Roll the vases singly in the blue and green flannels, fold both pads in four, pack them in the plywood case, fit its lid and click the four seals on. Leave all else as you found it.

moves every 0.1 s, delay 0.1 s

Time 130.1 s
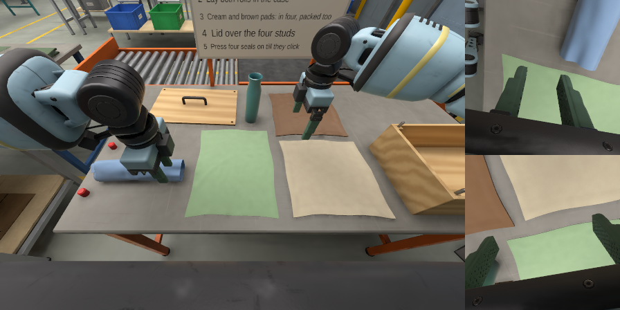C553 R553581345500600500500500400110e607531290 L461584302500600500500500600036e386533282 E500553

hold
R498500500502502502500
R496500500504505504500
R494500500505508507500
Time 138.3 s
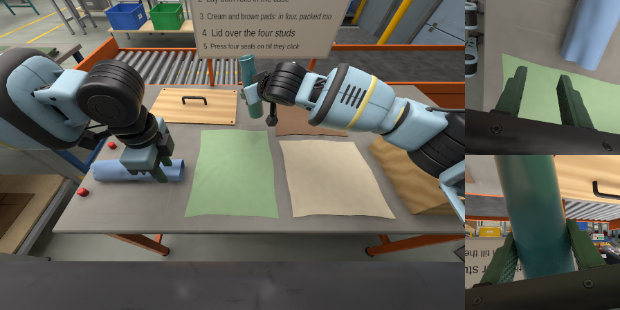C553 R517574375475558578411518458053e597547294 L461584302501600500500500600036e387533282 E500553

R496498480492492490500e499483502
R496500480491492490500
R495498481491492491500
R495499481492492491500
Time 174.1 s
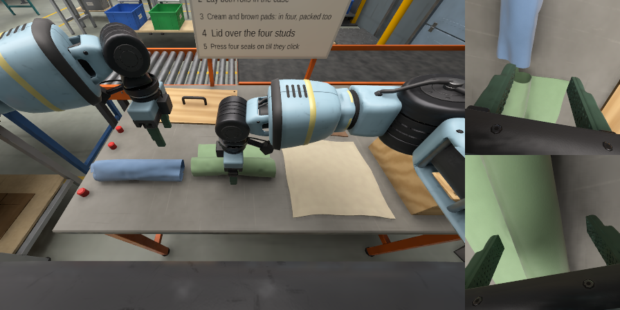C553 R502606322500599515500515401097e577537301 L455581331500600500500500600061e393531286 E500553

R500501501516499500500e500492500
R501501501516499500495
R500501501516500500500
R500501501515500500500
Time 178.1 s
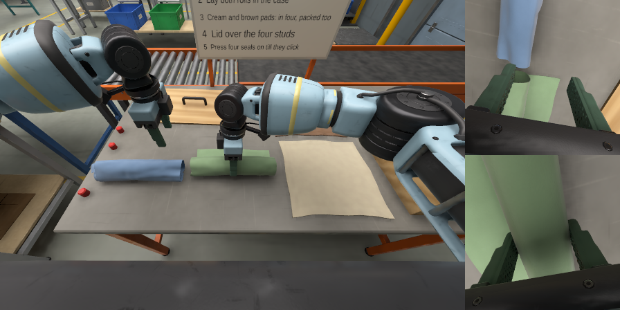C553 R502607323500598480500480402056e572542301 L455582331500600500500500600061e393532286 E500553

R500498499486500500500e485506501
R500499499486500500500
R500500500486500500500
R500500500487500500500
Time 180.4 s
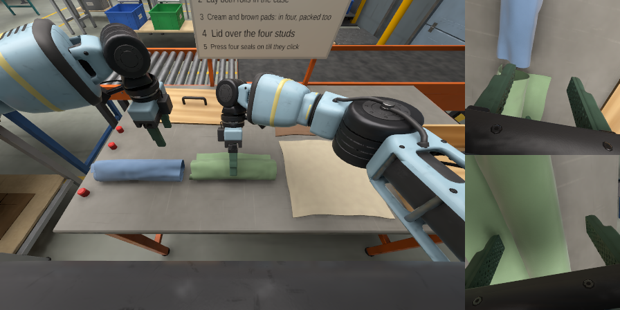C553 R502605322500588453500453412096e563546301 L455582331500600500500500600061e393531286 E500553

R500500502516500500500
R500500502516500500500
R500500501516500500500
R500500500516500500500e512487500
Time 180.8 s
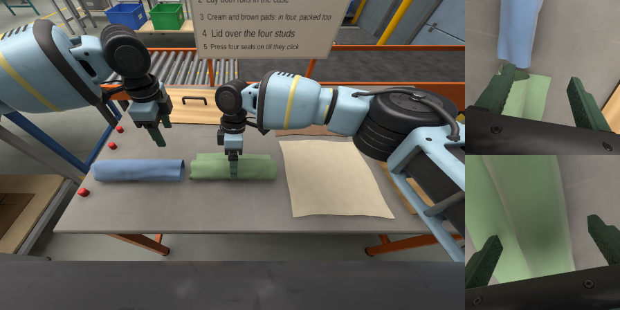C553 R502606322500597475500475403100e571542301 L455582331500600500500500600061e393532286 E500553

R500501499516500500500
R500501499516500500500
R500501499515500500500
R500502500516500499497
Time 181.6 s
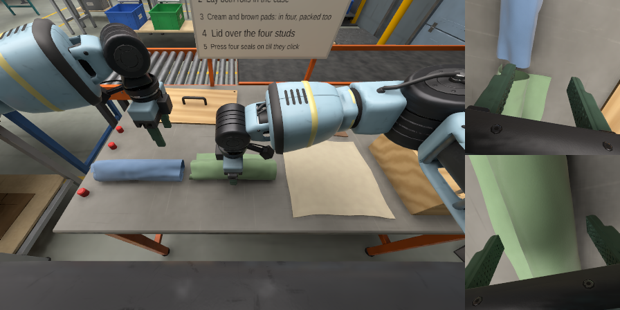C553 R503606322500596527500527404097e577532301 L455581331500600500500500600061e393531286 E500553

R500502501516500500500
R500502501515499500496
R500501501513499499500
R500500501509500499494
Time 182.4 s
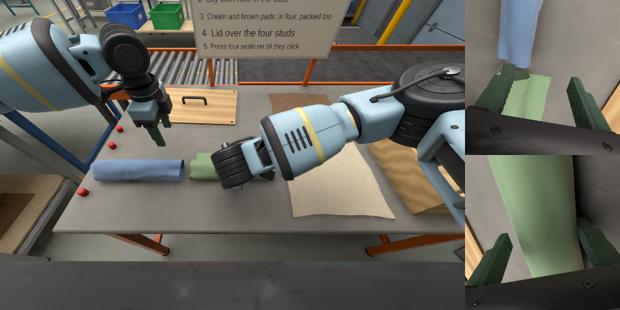C553 R502607323500584554500554416074e574533301 L455581331500600500500500600061e393531286 E500553

hold
R500503502500501500494
hold
R500501501501500500494
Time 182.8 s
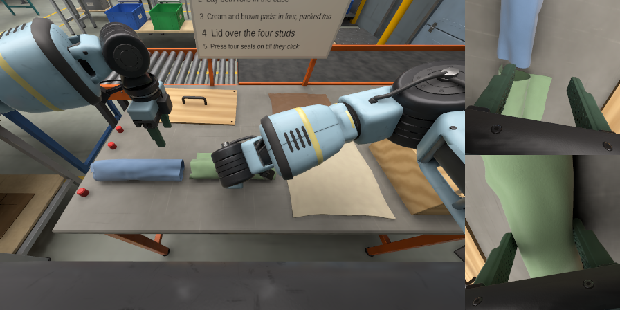C553 R503608324500584554500554416062e574533301 L455581331500600500500500600061e393531286 E500553

hold
R499500500500500500494
hold
hold
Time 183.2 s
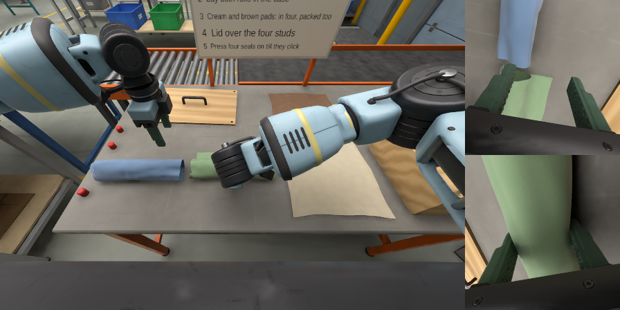C553 R502608324500584554500554416056e574534301 L455581331500600500500500600061e393531286 E500553

hold
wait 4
R500499500497500500500
R500498500494500500500e503494499
R500497500490500500500
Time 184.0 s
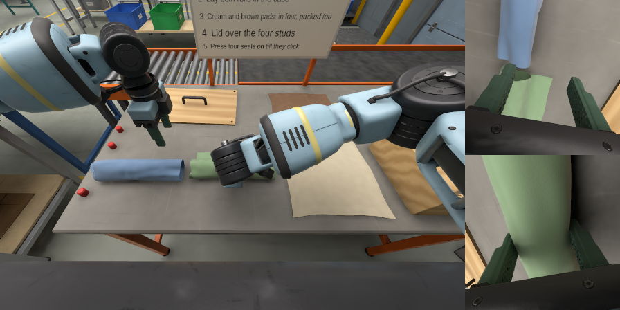C553 R502608324501586552500552414056e574534301 L455581331500600500500500600061e393531286 E500553

R500497499486500500500
R500499499485500501500
R500498500486500501500
R500498499486500500500
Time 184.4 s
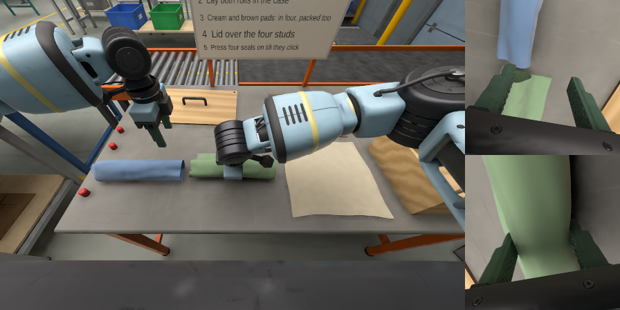C553 R502608324500594533500533406056e576533301 L455582332500600500500500600061e393532286 E500553

R499498499485500500500
R500498499486500500500
R500499499486500500500
R500499499486500500500
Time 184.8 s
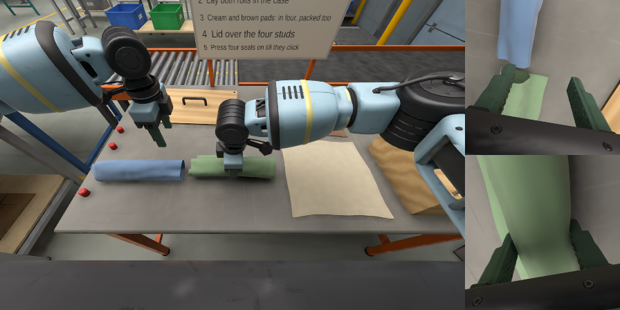C553 R503608323500599512500512401056e576535301 L455582332500600500500500600061e393532286 E500553

R500499499486501500500
R500499499485501500500
R500498500485500501500
R500499499486500501500e490506502
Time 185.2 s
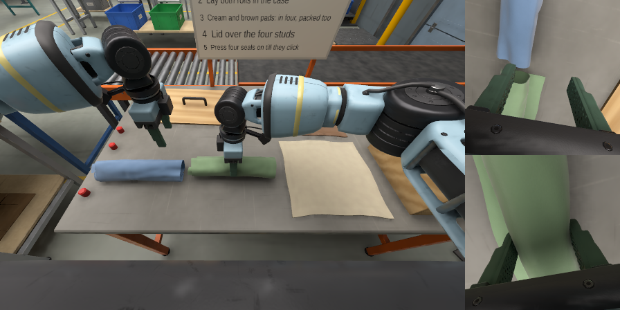C553 R502608323500599489500489401056e574539301 L455582332500600500500500600061e393532286 E500553

R500499499486500500500
R500498499486500499500
R499498500486500500504
R500500499486500500500
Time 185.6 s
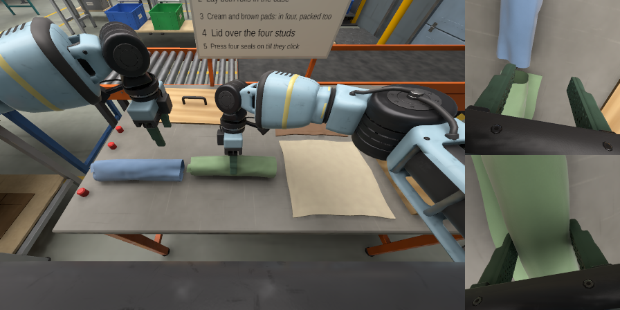C553 R502606322500594467500467406056e569542301 L455581331500600500500500600061e393531286 E500553

R500500499486500500500
R500501500487500500500
R500501500488500500500
R500501500491500500500
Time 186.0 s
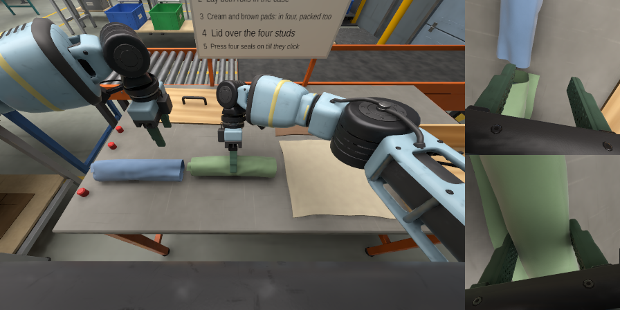C553 R502607322500586448500448414056e561547300 L455581331500600500500500600061e393531286 E500553

R500501500494500500500
hold
R500500500499500500500
hold
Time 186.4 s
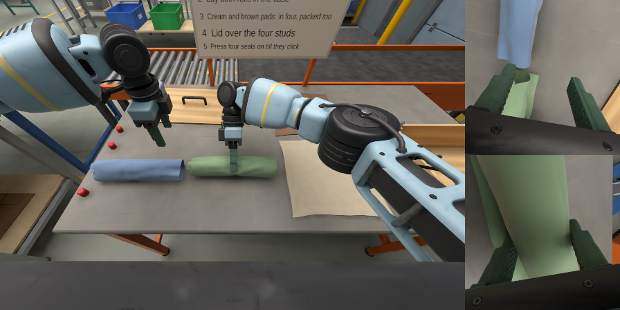C553 R502607322500581442500442419056e556549300 L455581331500600500500500600061e393531286 E500553

hold
R500499498500500500510
R500499497500500500521
R501499497
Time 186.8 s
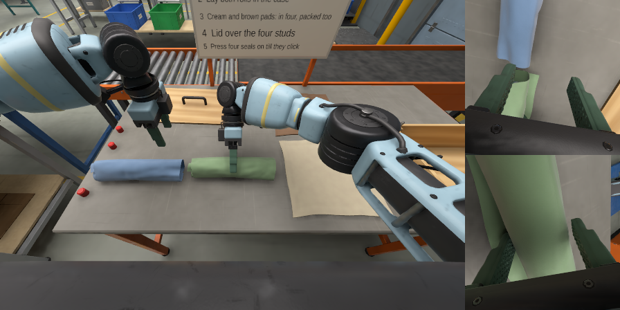C553 R502606322500581441500441419076e556549300 L455581331500600500500500600061e393531287 E500553

R501500498500500499511
R501498500502500499500
R501499501506500500504
R501499501509500500500e516489502
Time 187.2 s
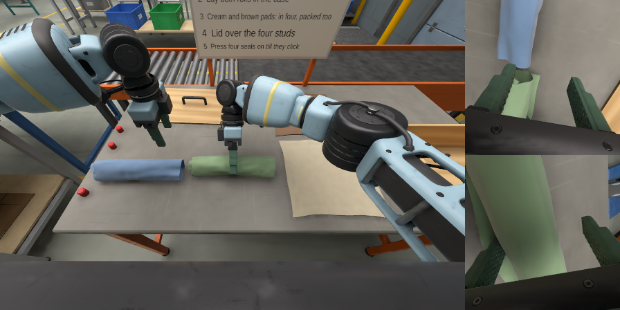C553 R502605321501583444500444417091e558548300 L455581331500600500500500600061e393531286 E500553

R500500501511500500504
R500500502514500500500
R500500502515500500505
R500500502515500500500
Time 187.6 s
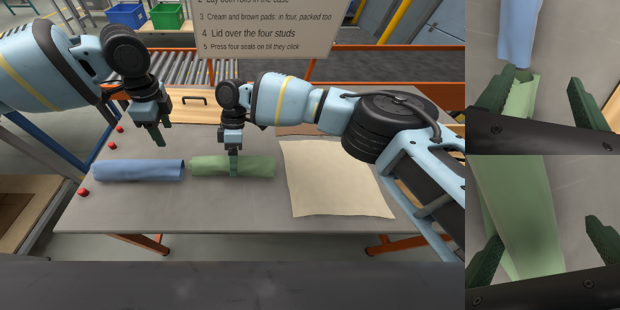C553 R502605322500592460500460408100e565544301 L455581331500600500500500600061e393531286 E500553

R500500502516500500500
R500500501516500500500e514487500
R500500500516500500500
R500501499516500500500
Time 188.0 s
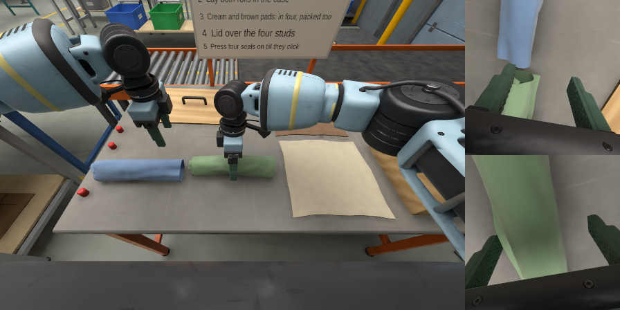C553 R502605322500599487500487401100e573537301 L455581331500600500500500600061e393531286 E500553

R500501499516500500500
R500502499516500500500e506488499
R501501500516500500497
R501502501516500500500
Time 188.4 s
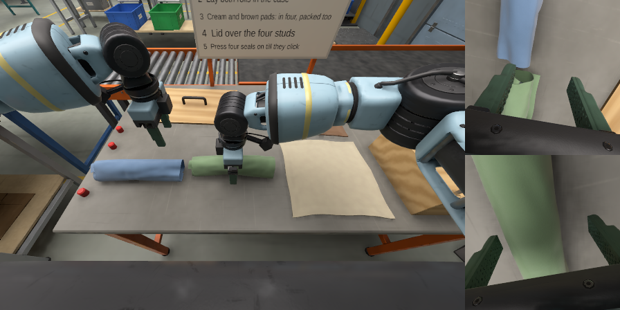C553 R502606322500600509500509400100e576534301 L455581331500600500500500600061e393531286 E500553

R500502501516500499497
R500501501515500499500
R500501501515500500495
R500501501516500500500
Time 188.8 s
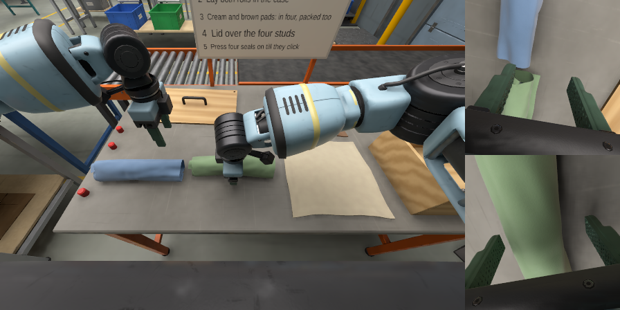C553 R503607323501595533500533405089e576531301 L455582331500600500500500600061e393531286 E500553

R500501501516500500500e493496501
R500501501513500500500 Le500498500
R500501500509500500494
R500503502505500500500
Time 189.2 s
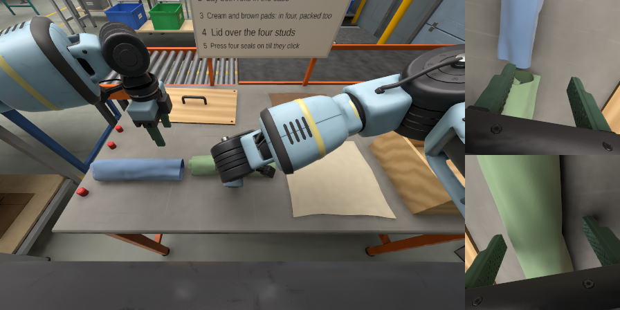C553 R502606323500585552500552415084e574529301 L455581331500600500500500600061e393531286 E500553

R501504503502500499494
R501505504
R500505505500500500494
hold
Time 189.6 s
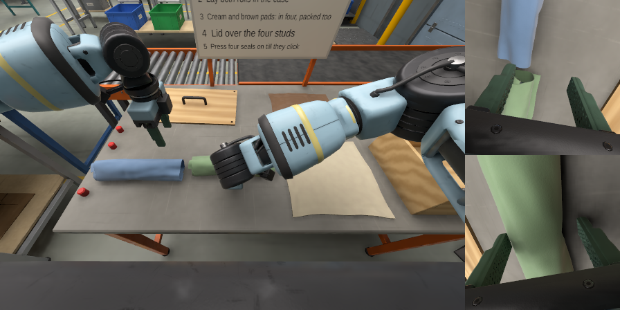C553 R502607323500584554500554416072e573529301 L455581331500600500500500600061e393531287 E500553

R500504503501500500494
hold
R500502501500500500494
hold
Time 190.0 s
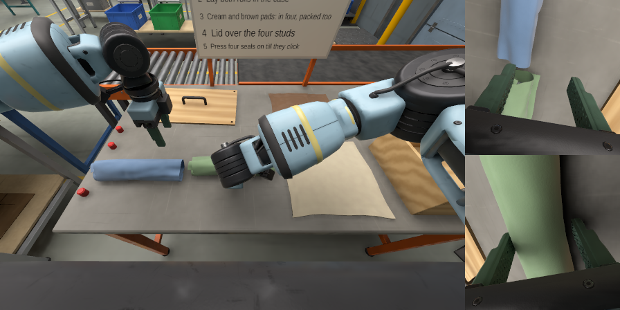C553 R502608324500584554500554416060e573530301 L455581331500600500500500600061e393531286 E500553

R500501500500500500494
hold
R500501499500500500494
hold
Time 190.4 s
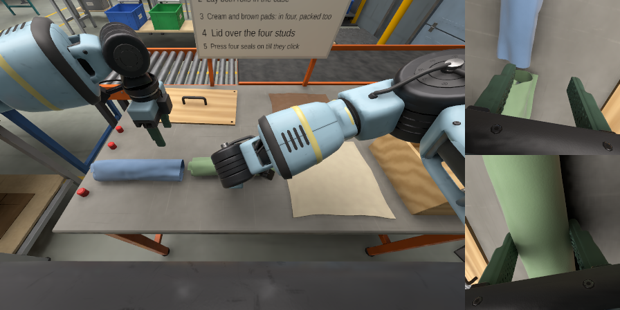C553 R502608324500584555500555416056e573530301 L455581331500600500500500600061e393531286 E500553

hold
hold
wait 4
R500500499496500500500
R500499499492500500500
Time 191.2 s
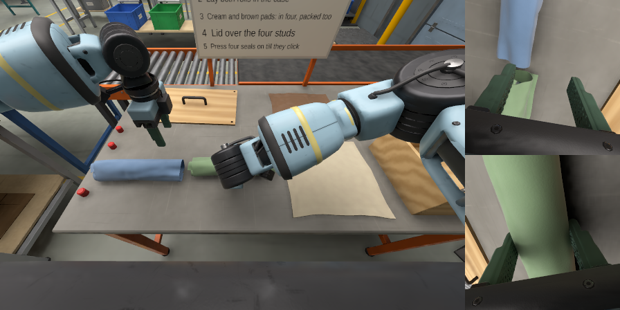C553 R502608324500584555500555416056e573530301 L455581331500600500500500600061e393531286 E500553

R500498499488500500500
R500497499485500500500
R500498499484500500500
R500499499485501500500
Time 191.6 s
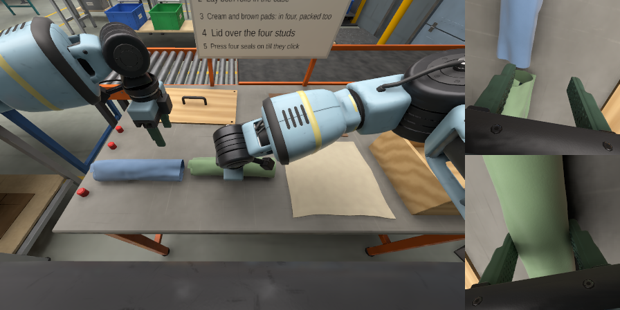C553 R503607324500593537500537407055e575530301 L455581331500600500500500600061e393531286 E500553

R499499499485501500500
R499499499485500501500
R500499500485500501500
R501499500485500500500e498503500
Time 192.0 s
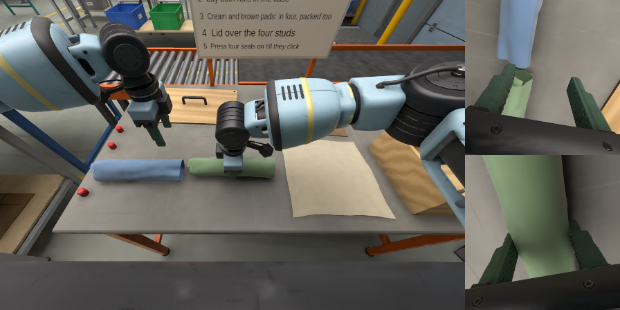C553 R502607323500599515500515401055e576532301 L455581331500600500500500600061e393531286 E500553

R500498499484500500500
R499497499485500500500
R499499499485500500500
R500499499485500500500
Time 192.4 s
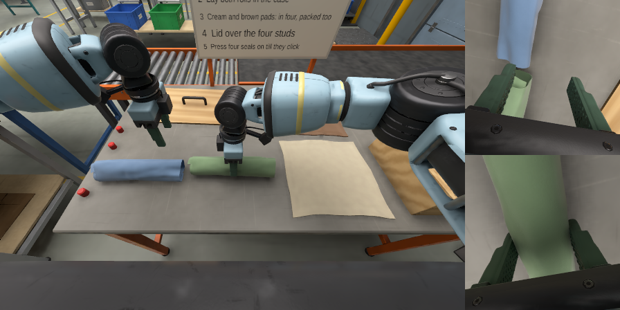C553 R502607323500600491500491400055e574535301 L455581331500600500500500600061e393531286 E500553

R500499499485500500500
R500499499485500500500
R500500499485500500500
R500501499485500500500
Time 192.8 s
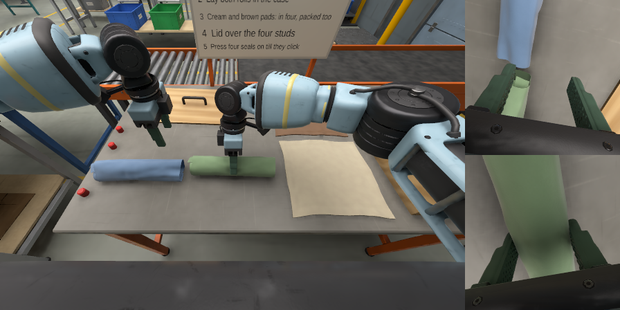C553 R502607323500595468500468405055e569540301 L455581331500600500500500600061e393531286 E500553

R500501500486500500500
R500500500488500500500
R500501499491501500500
R500501499493501500500
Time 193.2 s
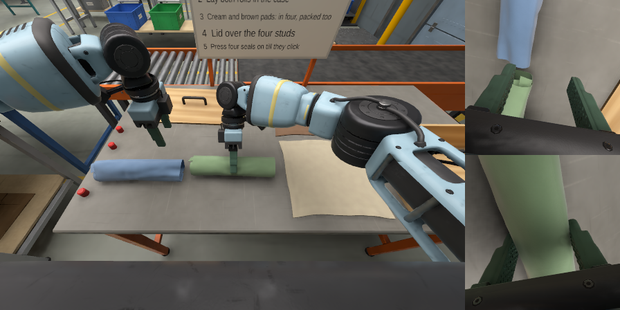C553 R502608322500586448500448414055e560547300 L455581331500600500500500600061e393531286 E500553

hold
hold
hold
R500499496
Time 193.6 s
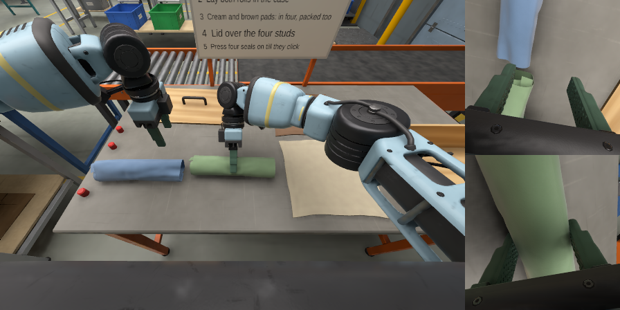C553 R502608322500584446500446416055e558548300 L455581331500600500500500600061e393531286 E500553

R500498492
R500498488e510495502
R500497485
R499498483
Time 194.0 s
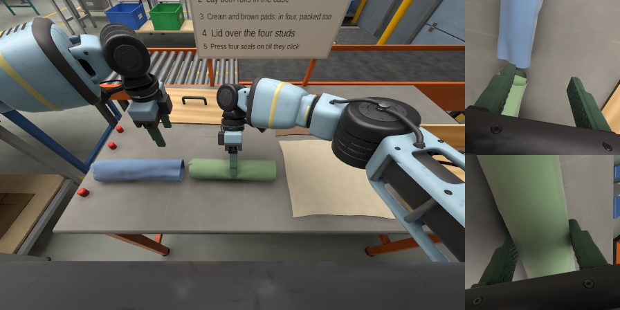C553 R502607318500584446499446416055e561547300 L455581331500600500500500600061e393531286 E500553

R499498483
R499499482
R500499483
R500500483
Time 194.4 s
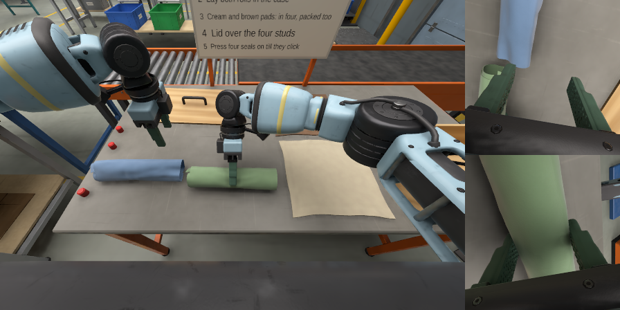C553 R502607310500584446500446416055e567546301 L455581331500600500500500600061e393531286 E500553

R500501483
R499501484e506499500
R499500486499500500500e504498500
R500500489
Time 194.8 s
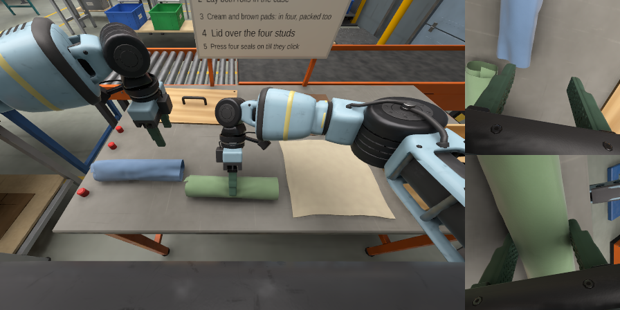C553 R502607303500584446500446416055e571546301 L455581331500600500500500600061e393531286 E500553

R500501492
hold
hold
hold
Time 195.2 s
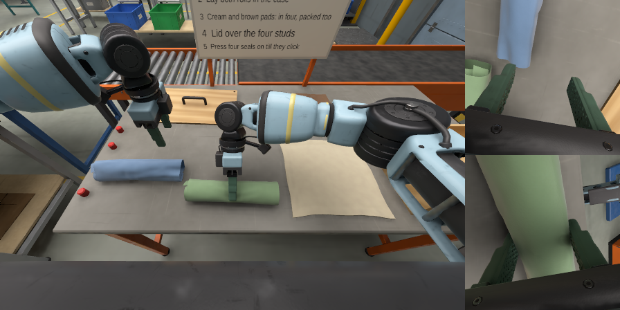C553 R502608301500584445500445416055e572547300 L455581331500600500500500600061e393531286 E500553

R500500498500500500510
R500499497500500500520
R500498498
R500498501501500500510
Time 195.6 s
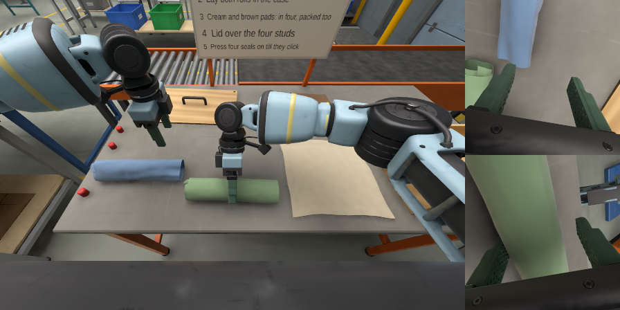C553 R502607300500584445500445416075e572547301 L455581331500600500500500600061e393531287 E500553

R500496502502500500500
R500495505504500500500
R500490507506500500500
R500486509508500500507 L500499499500500500497
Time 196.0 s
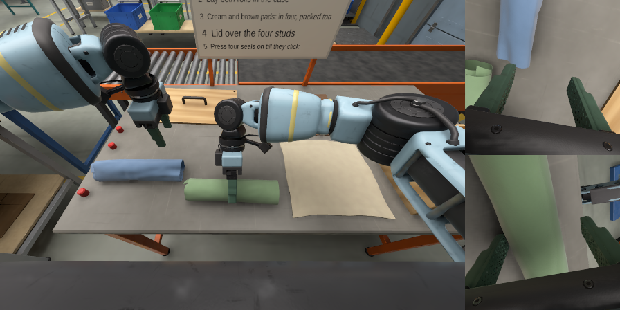C553 R502605301500586449500449414085e573545300 L455582331500600500500500600061e393531286 E500553

R500480509511500500500 L502499495
R501476508514499500494e508473500 L504499490
R504475502514499500500e510471499 L507498484
R508478495514500500494 L509497480
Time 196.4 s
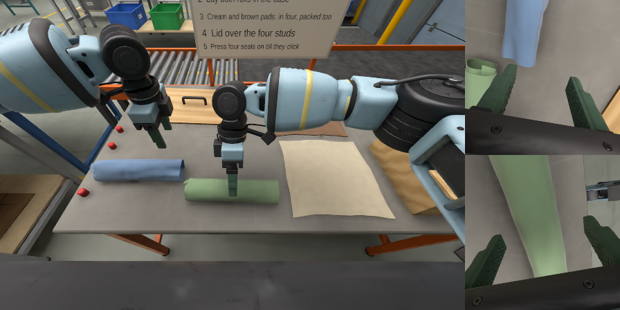C553 R503595304500595468500468405086e577533301 L457581327500600500500500600058e392530286 E500553

R513479486514500500494 L510497478
R519480479513500500500 L511497478500500500496
R520482476511500500494 L511497478
R520484476510500500500 L511498478
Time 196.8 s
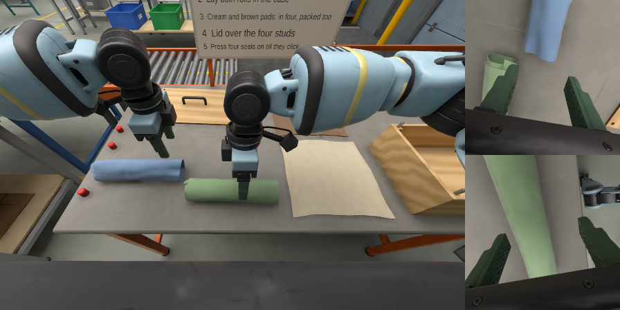C553 R510586296500599488500488401074e587523298 L461580317499600501500499600054e391530285 E500553

R519486476507500499494 L510499479
R518487476505500499500e517483491 L511499479499500499497
R516490479504500500494 L511499479e502495501
R514492482503500500500 L511498478
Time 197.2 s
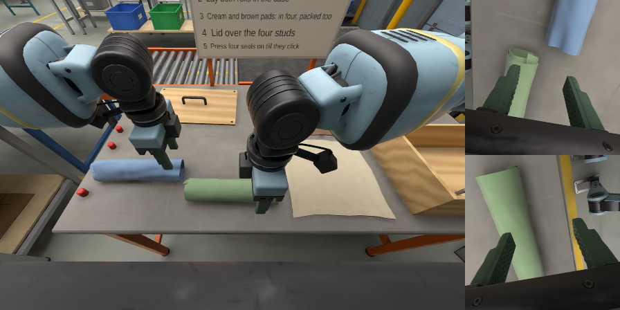C553 R517580287500600497500497400062e593517294 L465579309500600500500500600051e392529286 E500553

R510494486502500500494 L512498478
R507497490 L512501478500500500497
R503498496500500500494 L512501479
R501500499 L512500479
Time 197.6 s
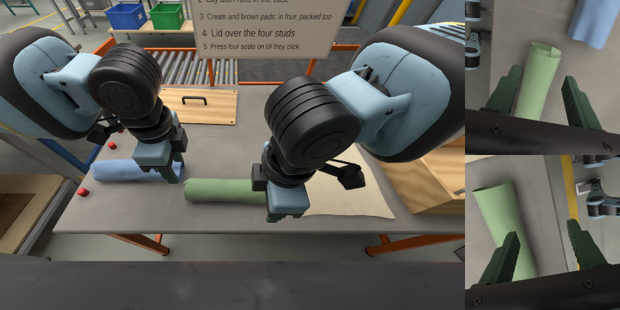C553 R521579281500600500500500400050e598514292 L471579298500600501500499600048e395528287 E500553

R500501500500500500494 L512500479
L512500479499500500497
L513500479
L513500480
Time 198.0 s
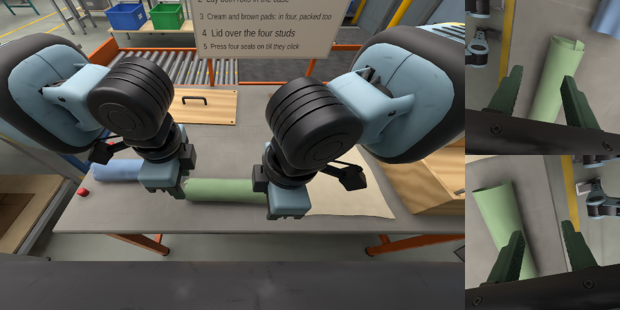C553 R521579281500600500500500400044e598514292 L476579290500600500500500600045e398528289 E500553

L512500482
L509500485e509494504
L506500489e507496503
L505500493e506499503
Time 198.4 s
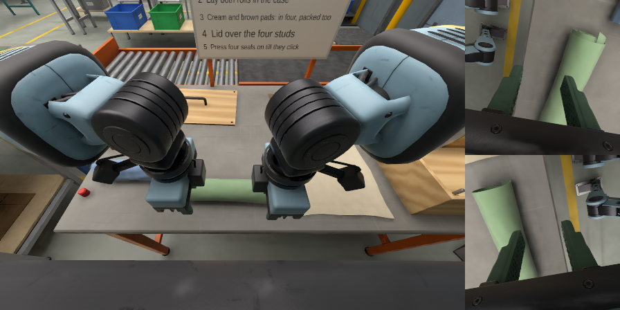C553 R521580282500600500500500400044e598515292 L480580283500600500500500600045e403527292 E500553

L503501496e503501502
hold
hold
R500500500
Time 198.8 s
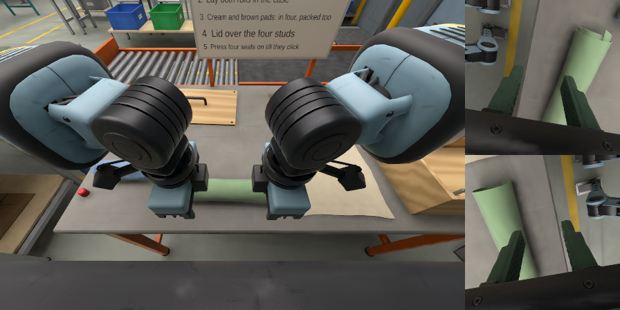C553 R521579282500600500500500400044e598515292 L481579281500600500500500600045e405526293 E500553

hold
B500498500
B501494500
B502490500
B502486500
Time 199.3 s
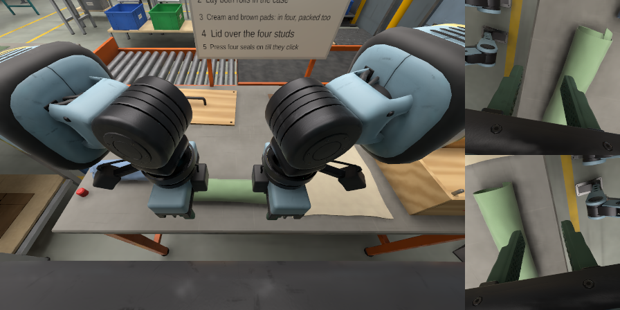C553 R522579282500600500500500400044e598515292 L481579282500600500500500600045e405526293 E500553

B503482500
B504479500
B504475500
B504473500
